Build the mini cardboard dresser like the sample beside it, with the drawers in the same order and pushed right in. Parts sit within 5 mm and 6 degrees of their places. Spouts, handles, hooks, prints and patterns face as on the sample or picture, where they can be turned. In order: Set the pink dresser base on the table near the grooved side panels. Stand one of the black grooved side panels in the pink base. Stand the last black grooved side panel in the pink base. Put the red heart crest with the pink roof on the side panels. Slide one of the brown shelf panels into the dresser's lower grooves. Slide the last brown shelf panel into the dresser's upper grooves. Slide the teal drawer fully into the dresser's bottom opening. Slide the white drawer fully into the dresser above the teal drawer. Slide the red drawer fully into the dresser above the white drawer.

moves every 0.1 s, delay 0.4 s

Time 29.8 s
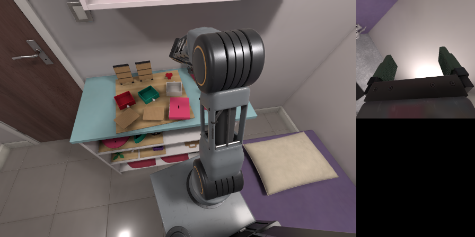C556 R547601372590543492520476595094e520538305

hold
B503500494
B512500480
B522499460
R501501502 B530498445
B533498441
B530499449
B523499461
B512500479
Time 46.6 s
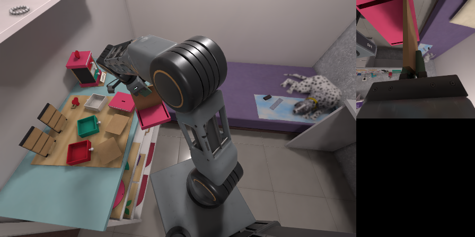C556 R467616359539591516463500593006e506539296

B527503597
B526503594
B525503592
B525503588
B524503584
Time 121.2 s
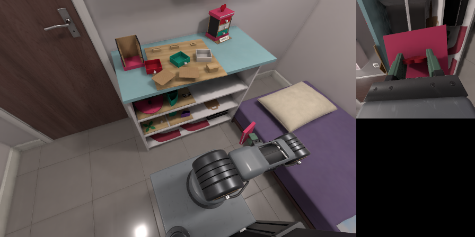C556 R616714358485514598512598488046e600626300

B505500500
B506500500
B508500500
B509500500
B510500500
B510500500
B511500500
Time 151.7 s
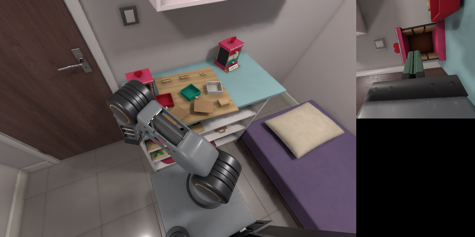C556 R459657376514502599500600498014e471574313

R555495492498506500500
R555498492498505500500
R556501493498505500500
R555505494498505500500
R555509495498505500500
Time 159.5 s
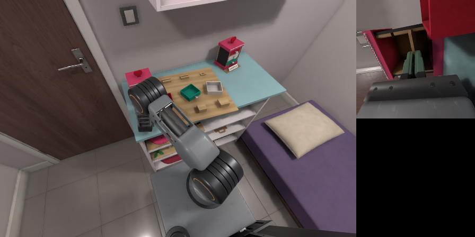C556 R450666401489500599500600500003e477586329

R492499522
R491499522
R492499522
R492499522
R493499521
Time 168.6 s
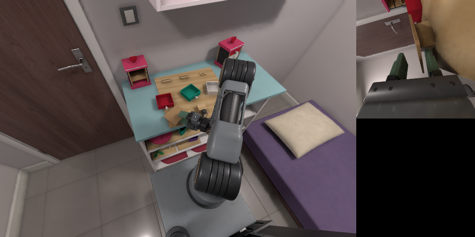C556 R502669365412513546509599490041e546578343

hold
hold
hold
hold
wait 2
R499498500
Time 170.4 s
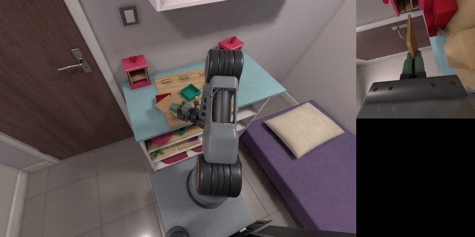C556 R486655376417510554507599492004e526565339

R458499532502510501500
R458503532502511502500
R458506532503511502500
R460509531502511501500
R465511528502510501500
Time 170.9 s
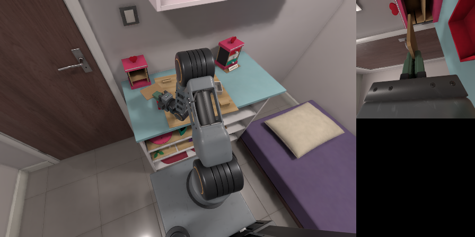C556 R463650393427505568503600496004e506567336

R476509519501507501500
R487506510501504500500
R495502504
hold
hold
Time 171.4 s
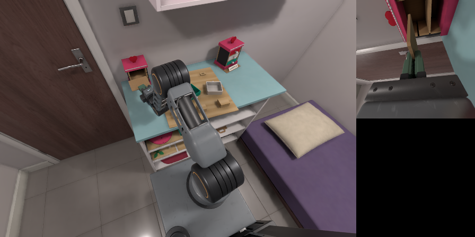C556 R443654408440500580500600500004e492579336

hold
hold
R506501507499500500500
R511502513
R511502516499501501500
R507501514499501500500
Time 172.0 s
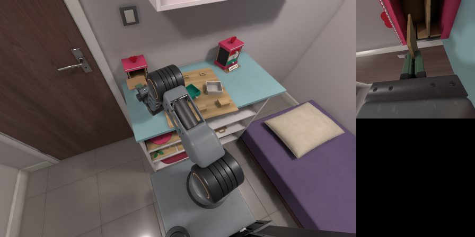C556 R441655410442500581500600500004e490580336

R502500512
R498500513
R494500515
R493500517
R492500519
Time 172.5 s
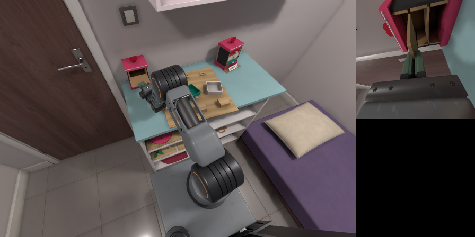C556 R445656417443501582500600499004e494582338

R491500521
R491500521
R492499521
hold
hold
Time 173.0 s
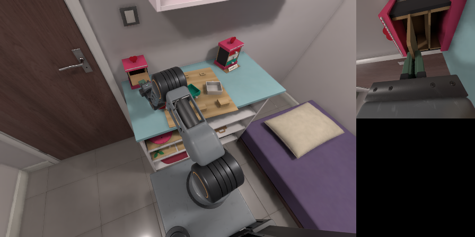C556 R443656421445500584500600500004e492585341

R493499519
R494499517
R496499511
R498500505
R500500499499497501500
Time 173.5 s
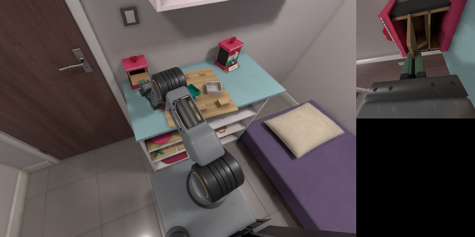C556 R443656421445501584500600499004e492584341

R501500494
R502500492
R501499492
hold
hold
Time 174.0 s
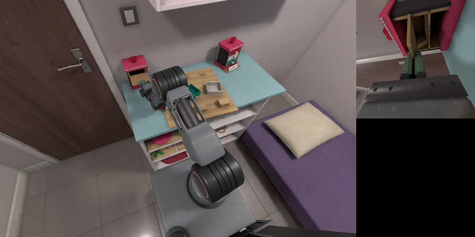C556 R444656418443501582500600498004e493582339

hold
hold
hold
R501500502
R500500503500499500500
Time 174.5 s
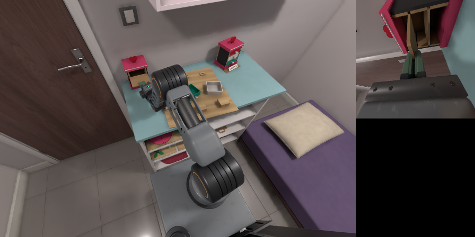C556 R445656416443501582499600498004e493581338

R499500505
R498500505
R498500506
R498500505
R498500505
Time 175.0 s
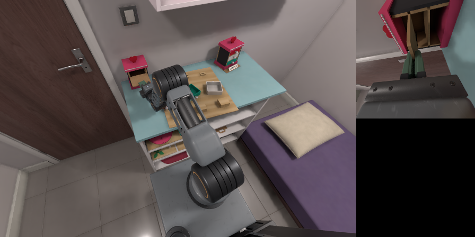C556 R444656417442501581499600498004e494582339

R498500507
hold
R501500501
hold
hold
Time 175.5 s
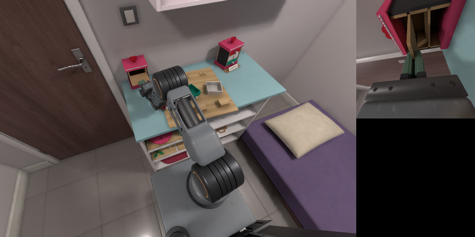C556 R443656419441501581499600498004e494583340

R500500501
hold
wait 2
R501499501
R502499499
R502498499
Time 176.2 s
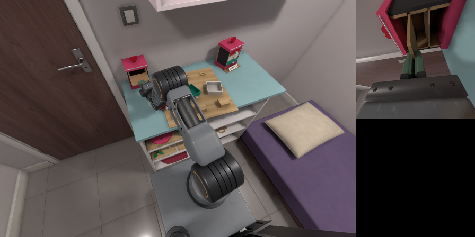C556 R444656418441501581499600498004e494583339

R501499501
R499499503
R498500505
R498500506
R498500506
R499500505
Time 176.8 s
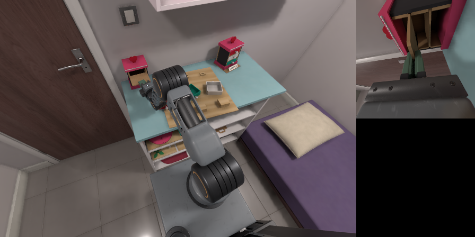C556 R444655419442501581499600498004e494582339

hold
hold
R500500500
hold
R499500502
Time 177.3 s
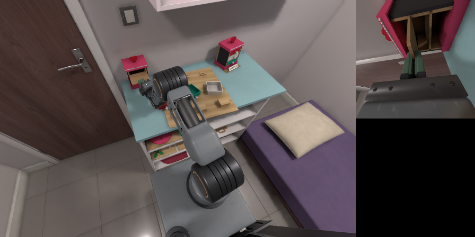C556 R443655421442501581499600498004e494584339

R498500505
R496500511
R494500518
R492499523
R491499525
R490500525500501499500
R491500525
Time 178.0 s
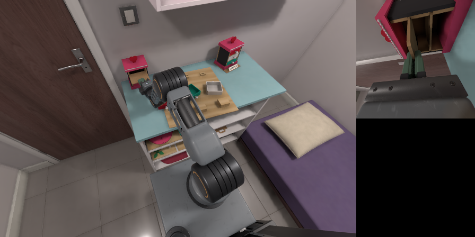C556 R441655425442501581499600498004e494586340

R492499521
R495499515
R498499508
R499500504
hold
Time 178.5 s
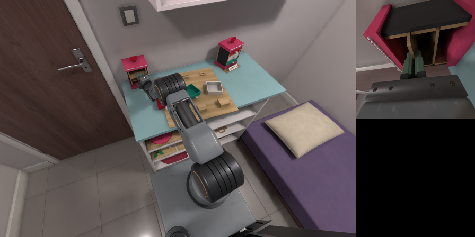C556 R437656436442502582500600498004e493595343

hold
hold
R500499501
R500499502
R499499503
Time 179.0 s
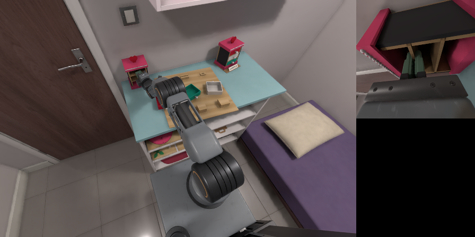C556 R436656440442502582500600498004e493597343

hold
hold
R500500502
R500500502500500500518
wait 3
R500501499
hold
R500500498500500500506
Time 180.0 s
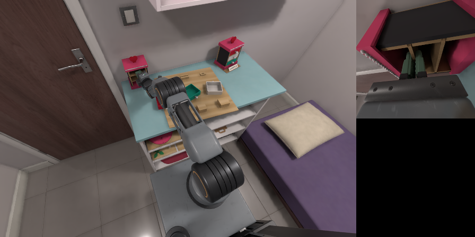C556 R436655440442502582500600498015e493598343

R502500494
R506500487
R514500474500498497500
R524501464500495493500
R533500462500491487500
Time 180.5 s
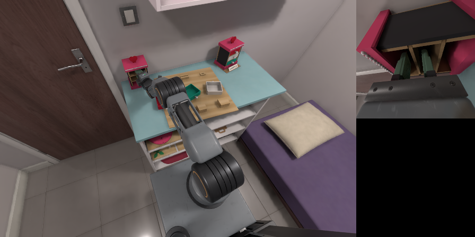C556 R436656439442502582500600498028e493597343

R540500466500488482500
R544500470501486479500
R546502472501485477500
R547502472500485477500
R548502473500485477500
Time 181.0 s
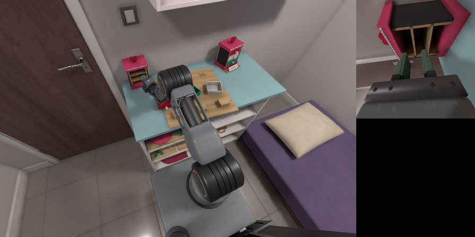C556 R450656422435512575517598499028e501579341

R548503473500484477500
R549503474500485476500
R549503474500485476500
R550503474500485477500
R551503474500485477500
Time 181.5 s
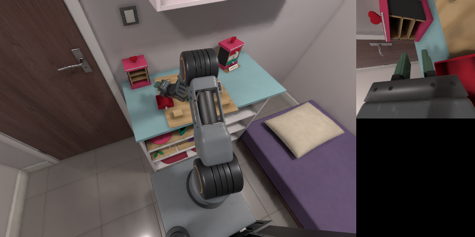C556 R474656407427540556554584510028e517564336

R551503474500485477500
R551503474500486477500
R551502475500486477500
R551502475500486477500
R552502475500486477500
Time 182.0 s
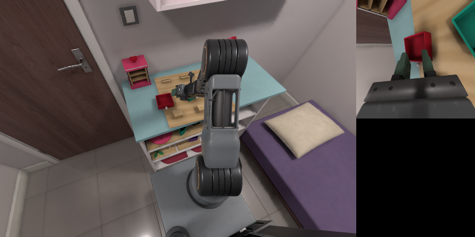C556 R499658393437568537577556529028e530553328

R552502475500485477500
R552502475500486477500
R549501476500487479500
R544500478501488481500
R532500484500491486500
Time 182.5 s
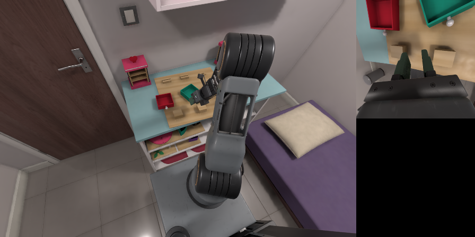C556 R528659378463590523582520553028e536546318

R519500492500495491500
R508501498
hold
R501500500
hold
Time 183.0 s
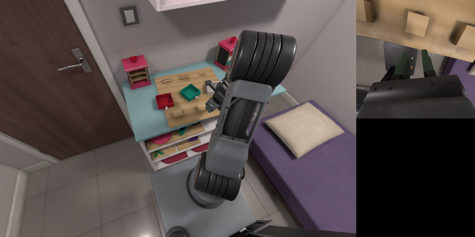C556 R544659370482596520576501565028e539542312

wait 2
B504500500
B515500500
B531500500
B545500500
R499501501 B554500500
